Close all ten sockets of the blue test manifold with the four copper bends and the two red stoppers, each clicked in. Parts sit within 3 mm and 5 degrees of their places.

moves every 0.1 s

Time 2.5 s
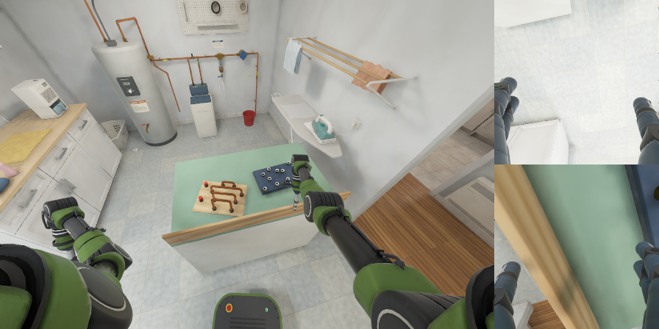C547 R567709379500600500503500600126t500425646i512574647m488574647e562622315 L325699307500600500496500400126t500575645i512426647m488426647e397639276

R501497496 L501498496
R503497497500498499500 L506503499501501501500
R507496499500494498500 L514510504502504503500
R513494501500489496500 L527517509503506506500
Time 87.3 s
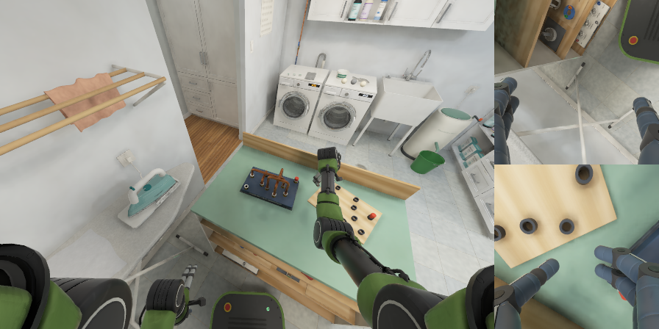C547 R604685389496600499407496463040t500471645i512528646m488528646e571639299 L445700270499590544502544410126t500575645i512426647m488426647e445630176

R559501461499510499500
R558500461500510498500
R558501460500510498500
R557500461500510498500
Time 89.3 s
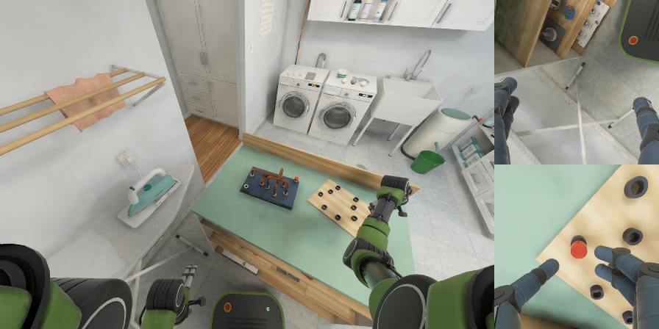C547 R665693348500600500400500499040t500471645i512528646m488528646e591642283 L445700270499590544502544410126t500575645i512426647m488426647e445630176

R499530499
R498524499
R499514499
R499506499
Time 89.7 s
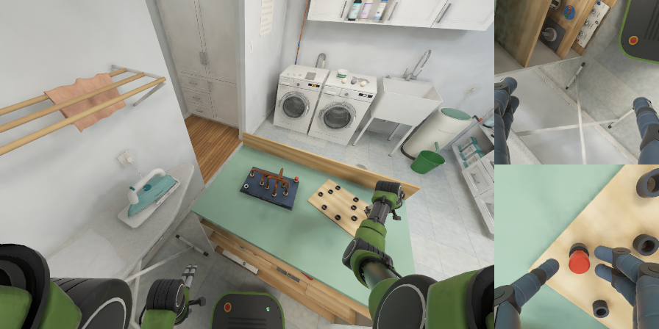C547 R665701348500600499400500499040t500471645i512528646m488528646e591643282 L445700270499590544502544410126t500575645i512426647m488426647e444630176

hold
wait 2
Rt500504500i500495500m500496500
hold
Ri500495500m500496500
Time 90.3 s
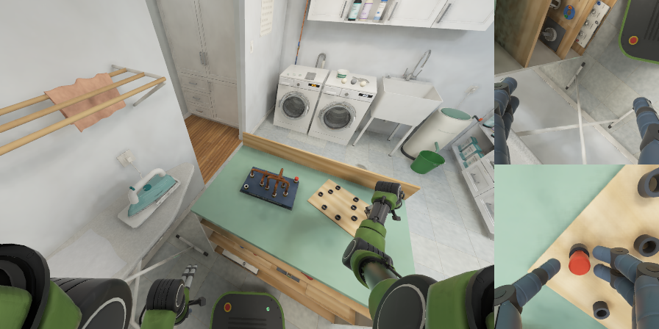C547 R665701348500600499400500499036t500473645i512526647m488526646e591643282 L445700270499590544502544410126t500575645i512426647m488426647e445630176

Rt500504500i500495500m500496500
Rt500504500i500495500m500496500
Ri500495500m500496500
Rt500504500i500495500m500496500
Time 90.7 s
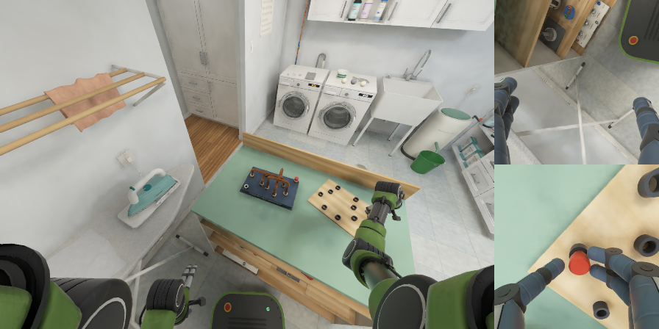C547 R665701348500600499400500499026t500478645i512520646m488522646e591643282 L445700270499590544502544410126t500575645i512426647m488426647e445630176

Rt500504500i500495500m500496500
Ri500495500m500496500
Rt500504500i500495500m500496500
Rt500499500i500500499m500496500
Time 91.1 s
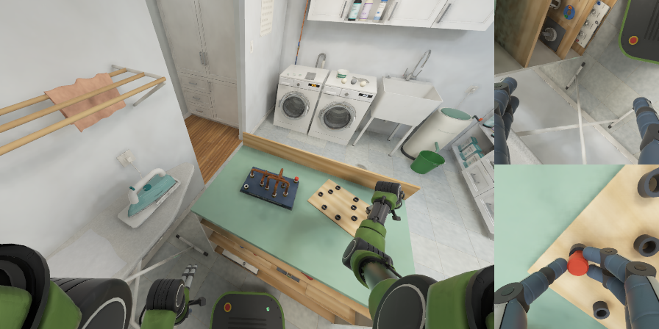C547 R665701348500600499400500499018t500481645i512515647m488517646e591643282 L445700270499590544502544410126t500575645i512426647m488426647e445630176

Rt500499500i500499500m500500501
Rt500513494i500489495m500490496
Rt500527487i500479491m500481491
Ri500479491m500480491
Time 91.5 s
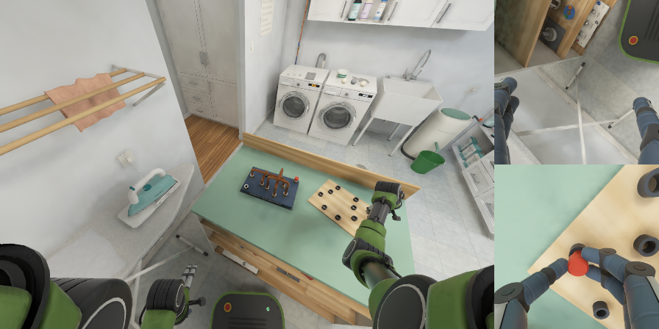C547 R665701348500600499400500499014t500484644i512514646m488516646e591643282 L445700270499590544502544410126t500575645i512426647m488426647e445630176

Rt500523489m500480491
R499494499i500480491
R499485499
R495474501
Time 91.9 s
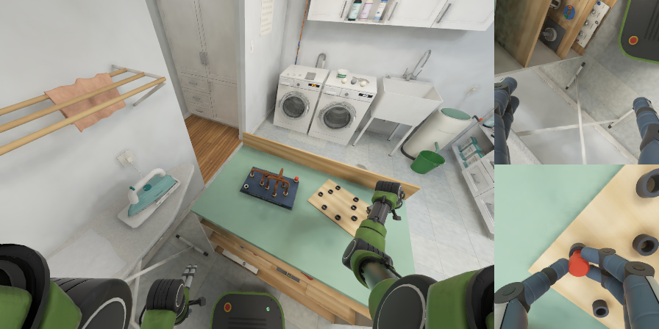C547 R665699348500600499400500499013t500485644i512513646m488516646e591643282 L445700270499590544502544410126t500575645i512426647m488426647e445630176

R489465505500498500500
R476463511500496500500
R461465519500493500500
R448470524500491500500t500523488i500479490m500478490
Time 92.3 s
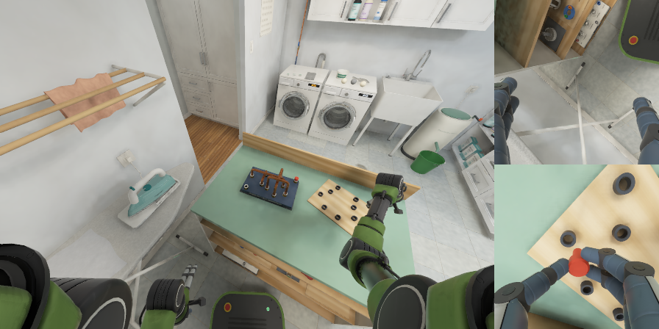C547 R659688351501600500400501496013t500485644i512513646m488516646e588644283 L445700270499590544502544410126t500575645i512426647m488426647e444630176

R441474528500490501500t500527486i500476488m500476488
R438477529500489501500t500530483i500473486m500473486
R437480529500489501500t500531482i500472485m500472485
R436481528500489500500
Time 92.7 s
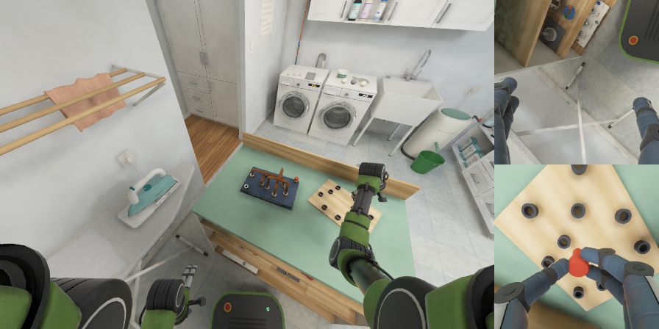C547 R639680361501600500401501484012t500485643i512513646m488516646e580645285 L445700270499590544502544410126t500575645i512426647m488426647e445630176

R437482528500489500500
R436483528500489501500
R436484527500488501500
R436484527500488501500
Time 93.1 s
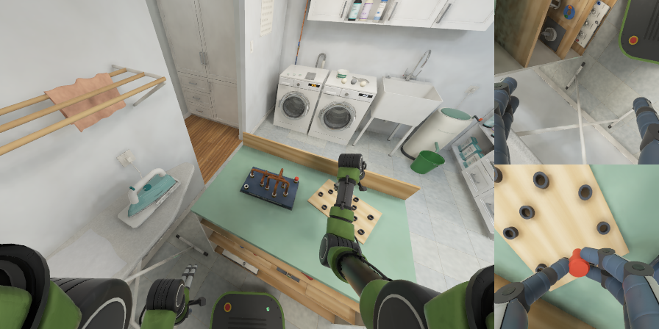C547 R621676369501600500404501473012t500485643i512513646m488516646e573646288 L445700270499590544502544410126t500575645i512426647m488426647e445630176

R435484527500489500500
R435485527500489500500
R435485526501489500500
R435486525501488501500
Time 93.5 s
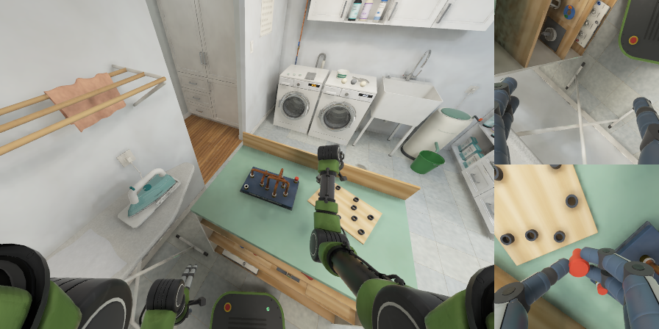C547 R597670379501600500409501459012t500485643i512513646m488516646e565644293 L445700270499590544502544410126t500575645i512426647m488426647e445630176

R434486525501488501500
R434487524500488501500
R434488524500489500500
R434489523501489500500
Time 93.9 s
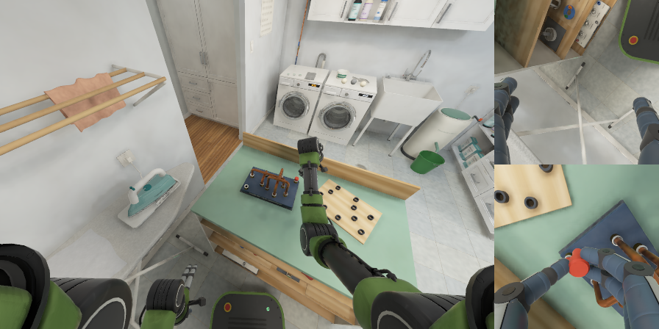C547 R576666388501600500415501447012t500485643i512513646m488516646e558641298 L446700270499590544502544410126t500575645i512426647m488426647e445630176

R433490522501489500500
R432493521501488501500
R432496519501488501500
R432501516501487501500
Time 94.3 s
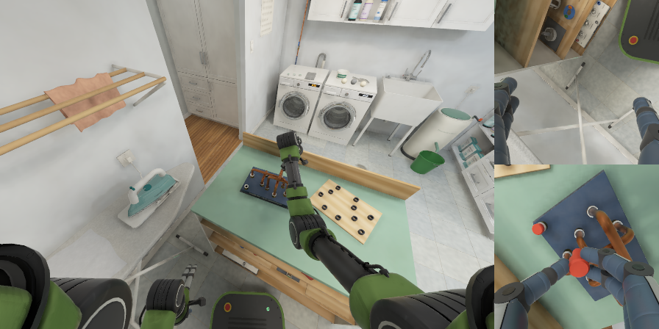C547 R556664395501600501422501437012t500485643i512513646m488516646e549637303 L446700270499590544502544410126t500575645i512426647m488426647e445630176

R431506513501487500500
R431513508500487500500t500530483
R432518503500488500500
R434524497500488500500
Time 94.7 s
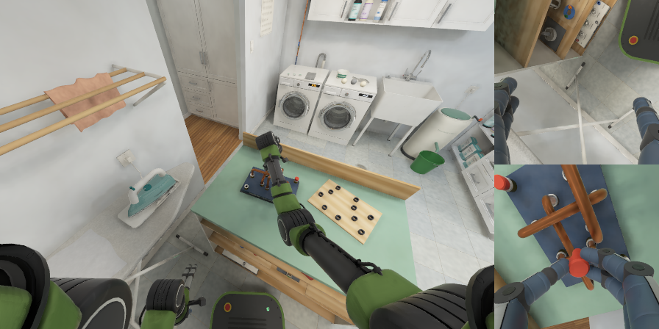C547 R531668399501600501433501425012t500485643i512513646m488516646e540633304 L446700270499590544502544410126t500575645i512426647m488426647e445630176

R436528492500488500500
R440530488500488500500
R444531485500488500500
R453528485500490501500
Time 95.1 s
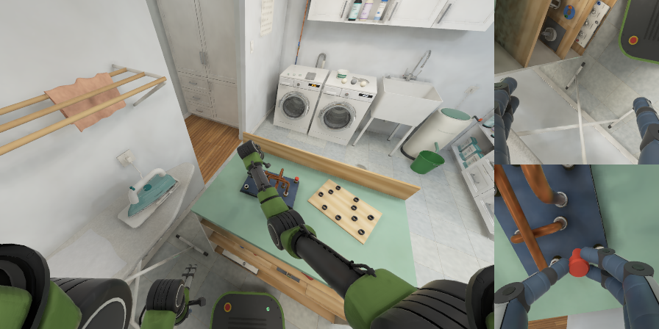C547 R510677396501600501444501417012t500485643i512513646m488516646e532633302 L446700270499590544502544410126t500575645i512426647m488426647e445630176

R464522487500492501500
R477514491500495501500
R488508494
hold
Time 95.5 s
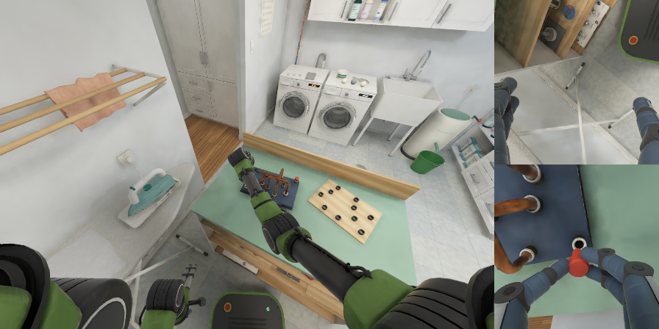C547 R500683393501600500450501413012t500485643i512513646m488516646e528634300 L446700270499590544502544410126t500575645i512426647m488426647e445630176

hold
R501499499
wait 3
R502499499
hold
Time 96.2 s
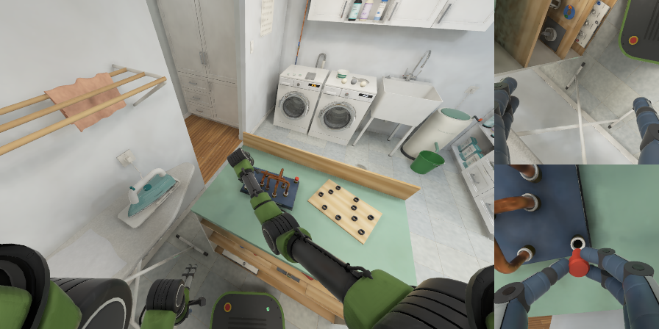C547 R500684393501600500451501413012t500485643i512513646m488516646e528634300 L446700270499590544502544410126t500575645i512426647m488426647e445630176

hold
hold
R502504499500500501500
R502508499499500502500t500529484i500472484m500471485
R502512499499500503500
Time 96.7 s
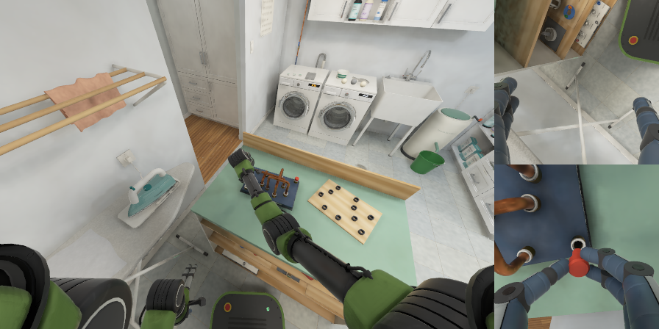C547 R500685393500600500451500413012t500485643i512513646m488516646e529634300 L446700270499590544502544410126t500575645i512426647m488426647e445630176

R501513499499500503500
R501514499
R501514499
R501514499
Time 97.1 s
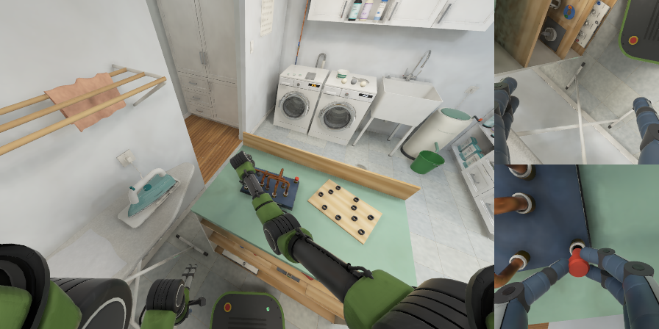C547 R500690393497600499451498413012t500485643i512512645m488515646e529634300 L446700270499590544502544410126t500575645i512426647m488426647e445630176

R501513499
R501513499
R501514499
R501515499
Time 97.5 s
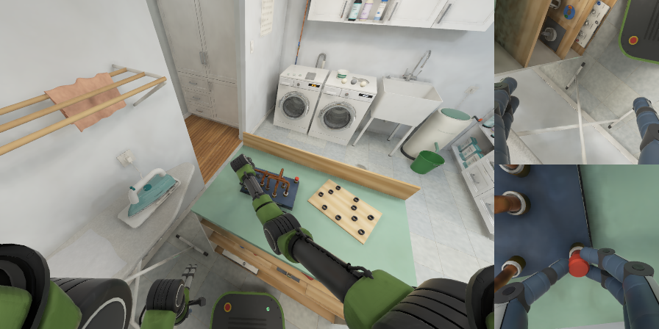C547 R500694393497600499451498413012t500485643i512512645m488515646e529634300 L446700270499590544502544410126t500575645i512426647m488426647e445630176

R501515499
R501514499
R501516498
Rt500531481i500474487m500473487
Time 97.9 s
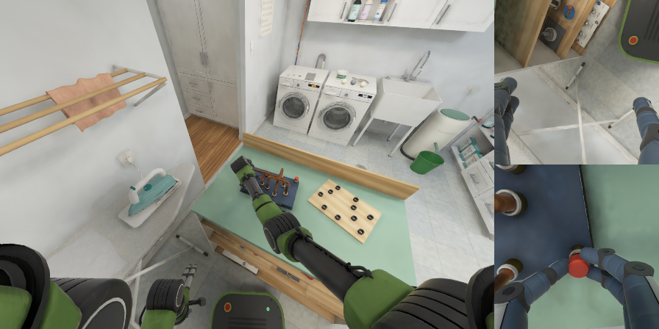C547 R500697394497600500451498413012t500485643i512512645m488515646e529634302 L446700271499590544502544410126t500575645i512426647m488426647e445630177

hold
R501509499
R501504498
R501499499499500500500
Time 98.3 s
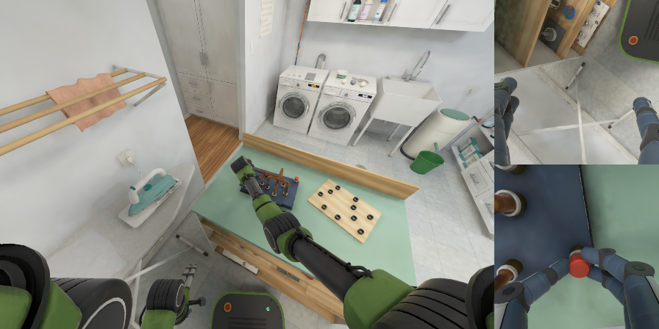C547 R500697394497600500451498413012t500486642i512513645m488516646e529634301 L446700271499590544502544410126t500575645i512426647m488426647e445630177

R501496499
R501495499
hold
hold
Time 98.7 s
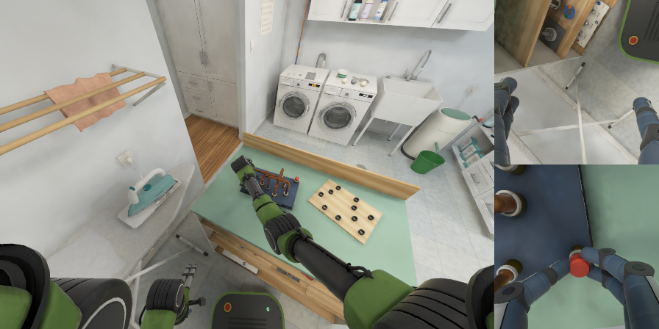C547 R500696393497600498451497413012t500486642i512513646m488516646e529634300 L446700270499590544502544410126t500575645i512426647m488426647e445630176

hold
R501498499t500524487i500479490m500478490
R501499499500500500500t500508497i500492498m500492498
R501496499t500499500i500501500m500501500
R502492499t500498500i500502500m500502500
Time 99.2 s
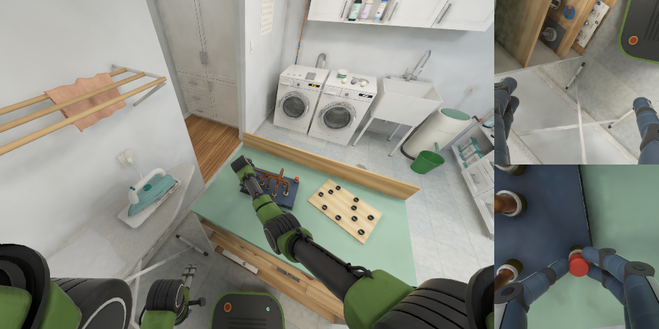C547 R500696393497600498451497413016t500484643i512515647m488518647e529634300 L446700270499590544502544410126t500575645i512426647m488426647e445630176

R502482499t500498499i500503499m500503499
R502470498t500497499i500503499m500503499
R501457489t500486502i500516500m500513500
R501449477t500486503i500516501
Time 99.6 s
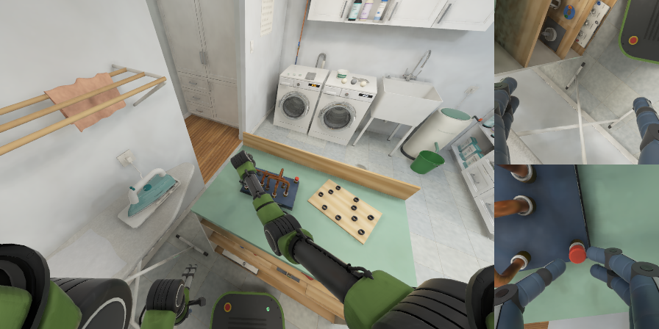C547 R501688392497600499451497413025t500479643i512520646m488523646e530635299 L446700270499590544502544410126t500575645i512426647m488426647e445630176

R500447465t500488502
R500450458t500493501
R500458459
R500468466
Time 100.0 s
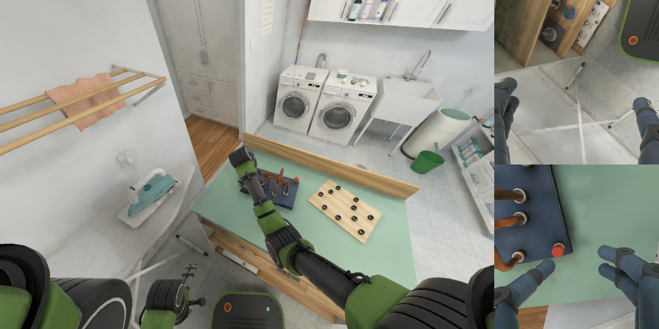C547 R501671381497600500450498413048t500467645i512532647m488532647e531641292 L446700270499590544502544410126t500575645i512426647m488426647e445630176

R500480478i500501500
hold
hold
hold
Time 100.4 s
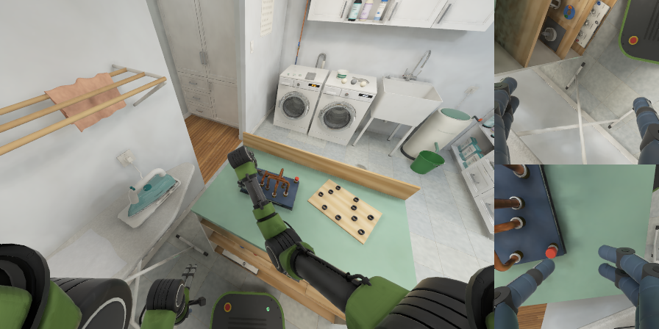C547 R501666376497600499451497413049t500466645i512533647m488532647e531642290 L446700270499590544502544410126t500575645i512426647m488426647e445630176

hold
hold
hold
hold
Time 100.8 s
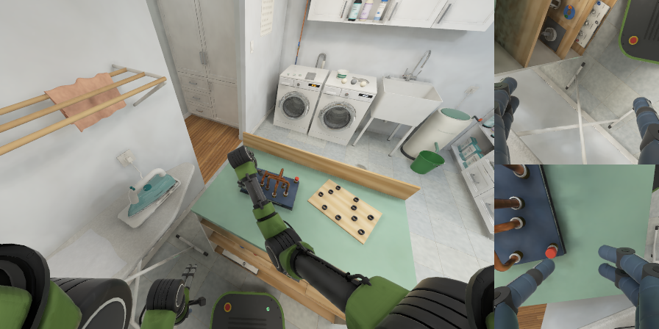C547 R501666376497600498451497413049t500466645i512533647m488532647e531642290 L446700270499590544502544410126t500575645i512426647m488426647e445630176

hold
hold
hold
hold
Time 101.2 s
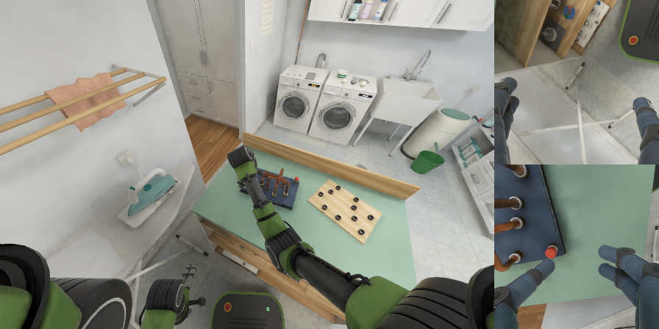C547 R501666376497600498451497413049t500466645i512533647m488532647e531642290 L446700270499590544502544410126t500575645i512426647m488426647e445630176

done
